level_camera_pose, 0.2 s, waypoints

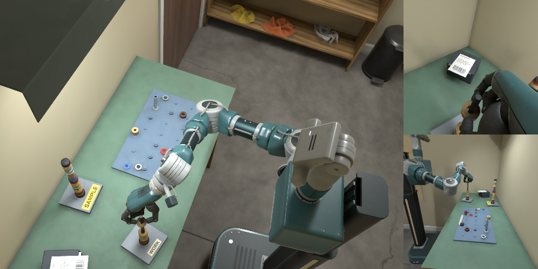R -76 1118 354, 5 92 -40, -99 0 -13, 14, tips 17 26 107, 17 67 107, 6 45 63, -10 43 56, -22 42 51. Camera 1332, 8 85 52, 100 -10 0
R481779338505592460401500487014t500500500i500500500m500500500r500500500l500500500

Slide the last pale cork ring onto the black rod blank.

R481789339505592460401500487000t500506498i501494498l501499500
